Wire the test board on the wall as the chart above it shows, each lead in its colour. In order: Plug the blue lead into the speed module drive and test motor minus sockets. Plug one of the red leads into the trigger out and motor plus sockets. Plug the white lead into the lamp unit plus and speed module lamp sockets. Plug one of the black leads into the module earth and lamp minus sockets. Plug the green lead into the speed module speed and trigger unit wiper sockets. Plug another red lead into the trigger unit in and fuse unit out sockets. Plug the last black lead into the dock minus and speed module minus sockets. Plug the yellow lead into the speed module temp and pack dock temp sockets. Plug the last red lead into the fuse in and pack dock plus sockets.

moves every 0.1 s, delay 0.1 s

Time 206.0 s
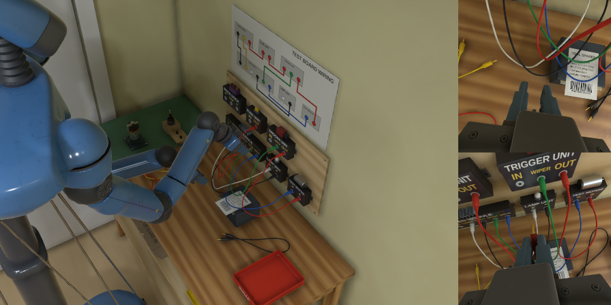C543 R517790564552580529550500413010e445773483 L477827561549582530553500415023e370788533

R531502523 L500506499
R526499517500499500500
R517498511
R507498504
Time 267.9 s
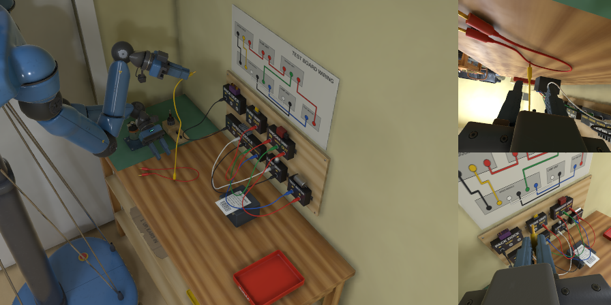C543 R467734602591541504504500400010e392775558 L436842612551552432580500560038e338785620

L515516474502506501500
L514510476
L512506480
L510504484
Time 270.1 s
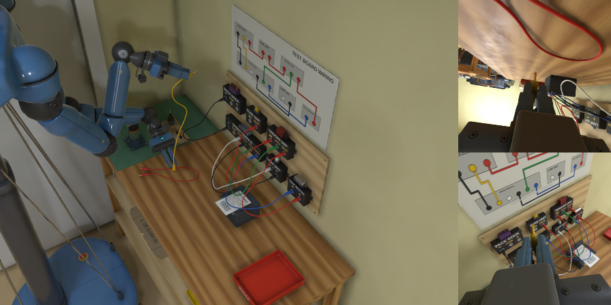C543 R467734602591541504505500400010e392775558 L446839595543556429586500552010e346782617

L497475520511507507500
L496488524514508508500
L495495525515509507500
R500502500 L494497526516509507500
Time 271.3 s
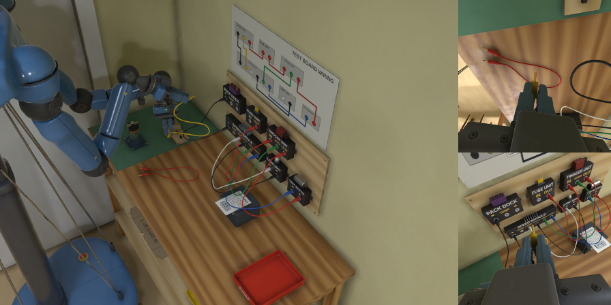C543 R464764603581556517521499402010e385784541 L440823627505596474598500519010e360775621

R494554500498492508500 L496495527517508503500
R494555500497492508500 L497495527517508502500
R494555500496491509500 L497495527517508501500
R493554500496491509500 L497495528517509501500
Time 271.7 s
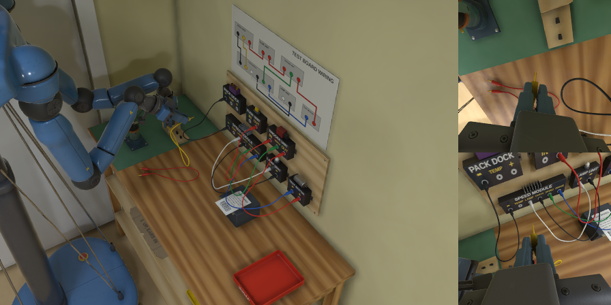C543 R462785603572565523531499405010e380787530 L439821637501600496600500508010e362774620

R493554500497491508500 L497495528517509500500
R495553500497491508500 L498494527517508499500
R502549503496492507500 L497494527517508499500
R510542509496493506500 L498493527517508499500
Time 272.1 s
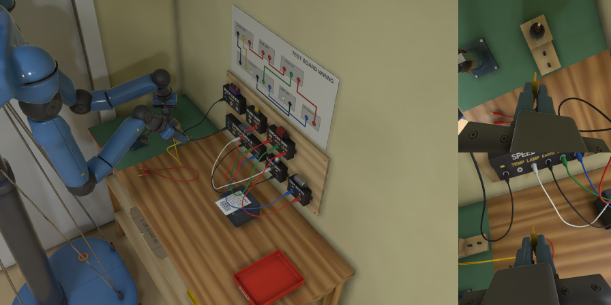C543 R459813603558576529546500411010e377788525 L438818651502597524600499493010e360775619

R521528516498495504500 L499493527517508498500
R531514520499498502500 L499494526516508498500
R535505522 L499495522514507498500
R535500523 L499496516510505498500
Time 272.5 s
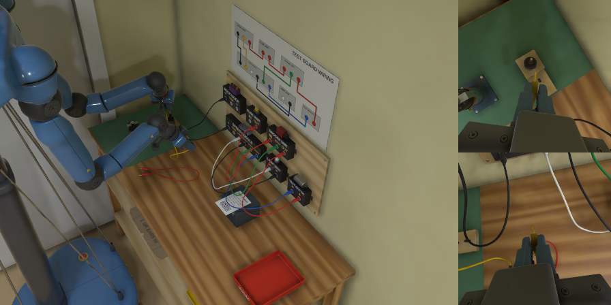C543 R468826609551581530552500415010e385786532 L438815663509588547598500481010e355778618

R535498523500500500500 L499497508505502498500
R536498522
R536499522 L500500500501500500500
R534499522
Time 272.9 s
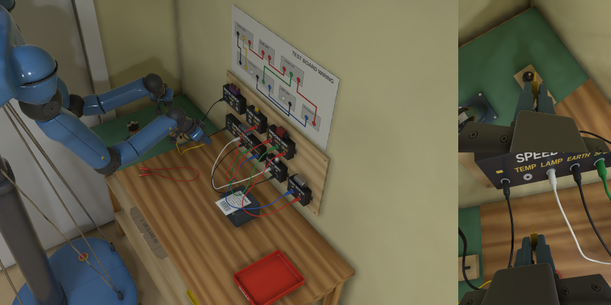C543 R484826619550581530552499415010e398779544 L437814667514583554597499476010e353779617

R529498519
R522498514
R511499507
R503499502
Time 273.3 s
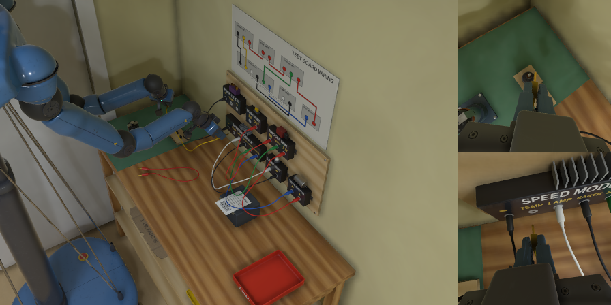C543 R496826626550581530552499415010e410770554 L438815667514582555597500476010e353779617

hold
hold
hold
hold
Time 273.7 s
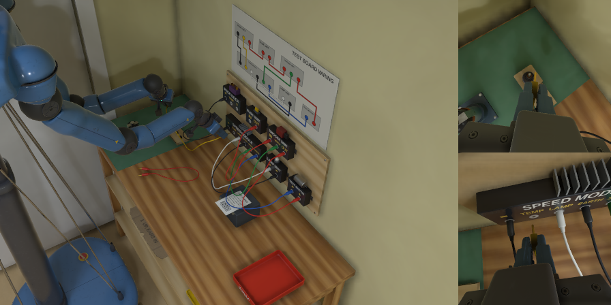C543 R498826627551581530552499415010e411769555 L437814667514582555597500476010e353779617

hold
R503500500
R506500500
R507500501
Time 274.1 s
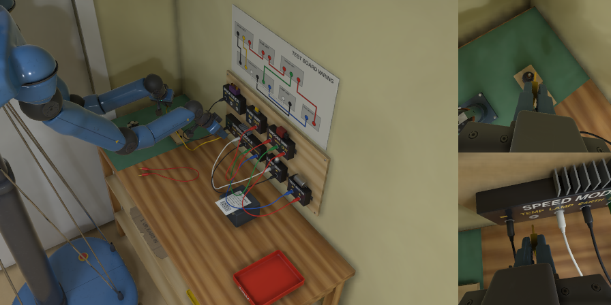C543 R498826627550581530552499415010e411769555 L438814667514582555597500476010e353779617

R506500502
R506499503
R505499503
R505499503
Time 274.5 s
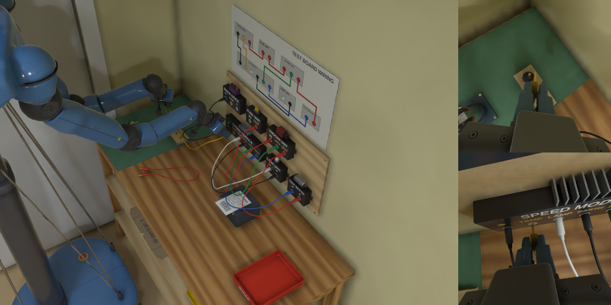C543 R501826628550581530552499415010e414766557 L438814667514582555597500476011e353779617

R505499503
hold
hold
hold
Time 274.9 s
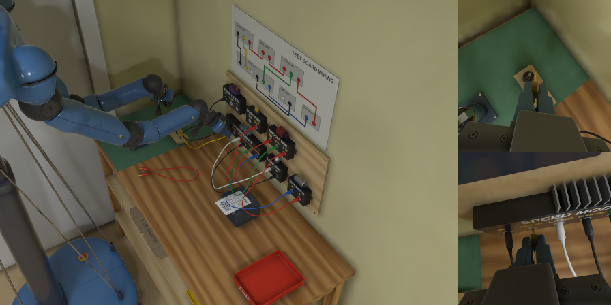C543 R503826629550581530552499415010e416764558 L437814667514582555597500476011e353779617

R504500503
R507500504
R508500505
R509499506
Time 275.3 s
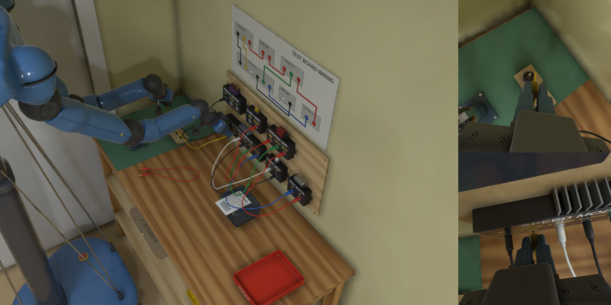C543 R504827629550582530552499415010e417763559 L437814667514582555597500476011e353779617

R512499507
R513500508
hold
hold
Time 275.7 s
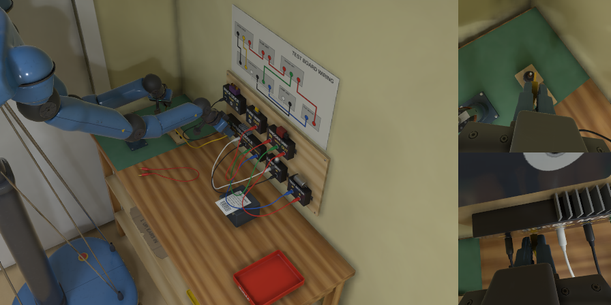C543 R505826630549582529552499414011e420759561 L437814667514582555597499476011e353779617

hold
hold
R506500504
R503500502
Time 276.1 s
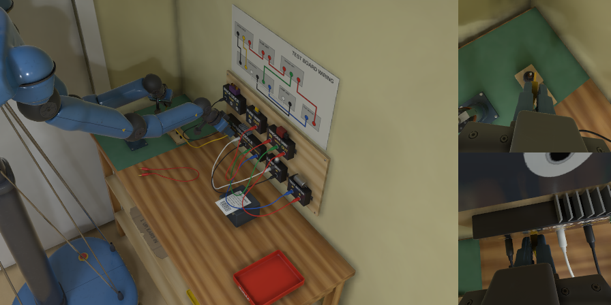C543 R505826630549582529552499414010e420759561 L437814667514582555597499476011e353779617

R500500501
R498500500
R498500499
hold
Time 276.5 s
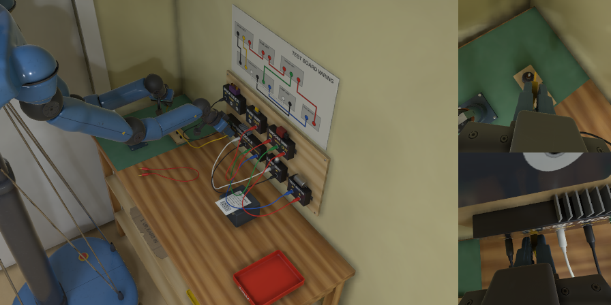C543 R505826630550581530552499414010e418762560 L438815667514582555597500476011e353779617

hold
hold
R498500499500500501512
hold
hold
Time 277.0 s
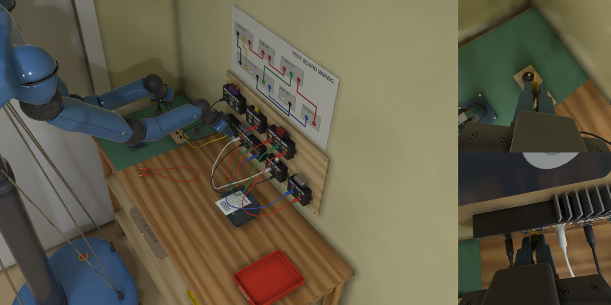C543 R505826630550581530552500414010e418762559 L438815667514582555597500476011e353779617

hold
R499499500
R496496498
R490492494500500499500 L501499499
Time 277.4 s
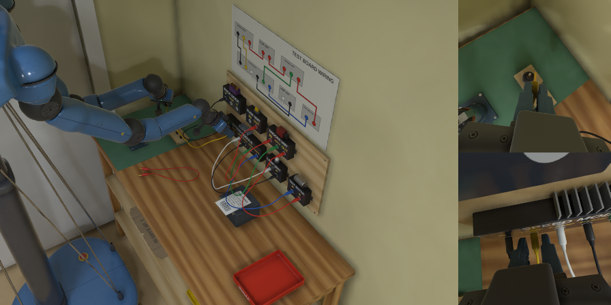C543 R504826630550581530552500414022e417762559 L437814667514582555597500476011e353779617

R479491487502500496500 L506494493500504500500
R470492480504500494500 L512488485500508500500
R463494475505500492500 L520481475500512500500
R460495474506500491500 L527476468501515499500
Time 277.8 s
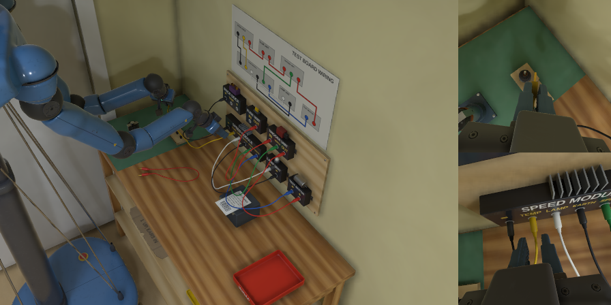C543 R496823625554578532552500414022e407774551 L440812664517583554596500471011e354779616

R459496474506500490500 L530474466501516499500
R460496474506500490500 L531475466500517500500
R459497475506500491500 L531476466500517500500
R459497475506500491500 L531477466501517499500
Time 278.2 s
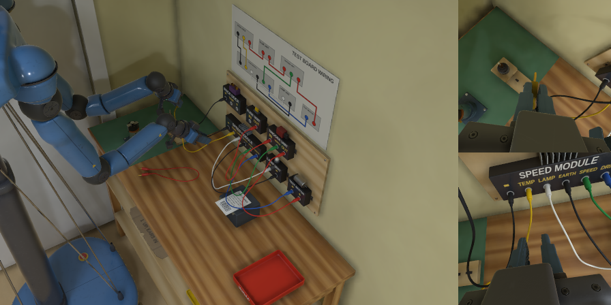C543 R478821614564566538552499415022e386785533 L453801649530582549586500449011e359776613

R459498474505500492500 L531479465501517499500
R458499474503500495500 L530482465500517499500
R458502474500500500500 L532487465500518499500
R460506474497500505500 L534492468500517499500
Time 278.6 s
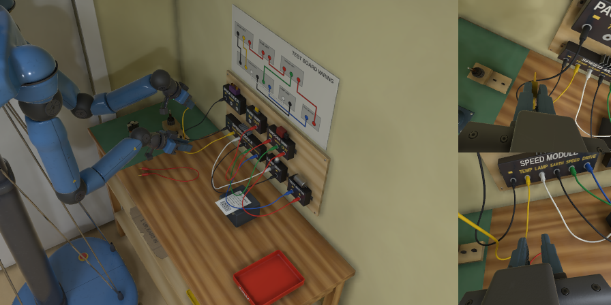C543 R462820604570557542552499414022e369788515 L464793636540581542572500431011e366772609

R463509476493500511500 L537496481500513499500
R465510479491500514500 L539499495500510499500
R467510480491499515500 L538500509
R469510481491499514500 L534500518500502500500
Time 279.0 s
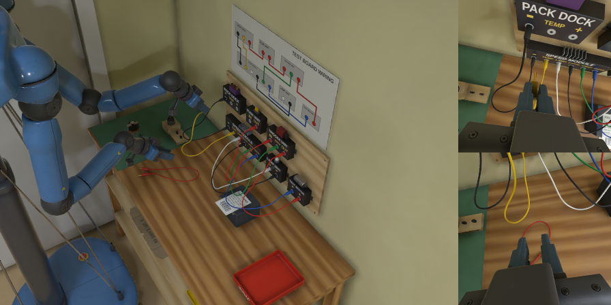C543 R443823592562569537552499414022e363787504 L482790624550580532554500416011e376765607

R477507486493500511500 L527499518
R486505492496500507500 L520499515
R493502497498500503500 L510499508
hold
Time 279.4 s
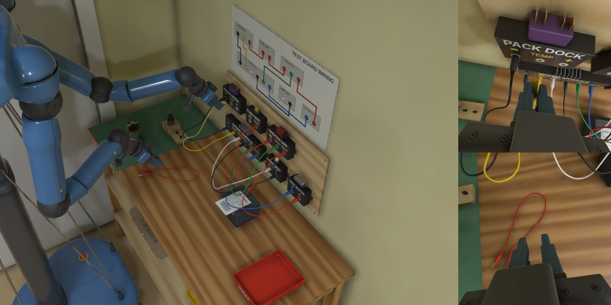C543 R433826586551581531552500415022e361787501 L494790630551581531552500414011e386754610

hold
R500500500 L500500501
L500500501
hold
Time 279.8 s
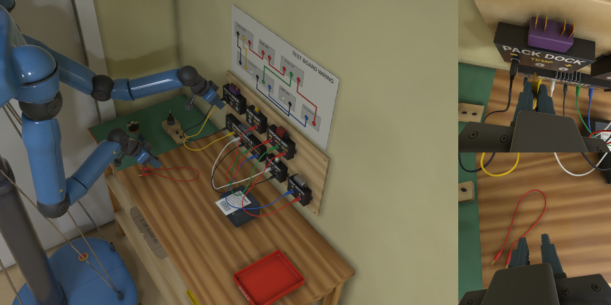C543 R432826586549582530552500415022e361787501 L495790632551581531552500415011e386753611

hold
L502500500499500501500
L505501501498500502500
L507501502498500503500
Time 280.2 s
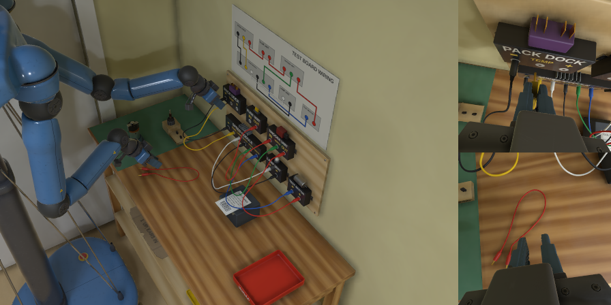C543 R432826586549582530552500415022e361787501 L496790632550581530552500415011e387753611

L507501502
L506500502499500501500
L505499503
L505499503
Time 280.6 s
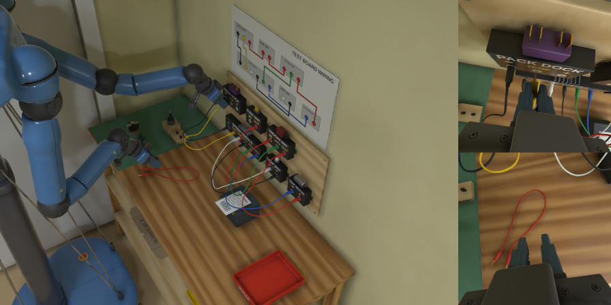C543 R432826586549582530552500415022e361787501 L498791632548583529552500415011e391747612

L506499504
L504500503
hold
hold
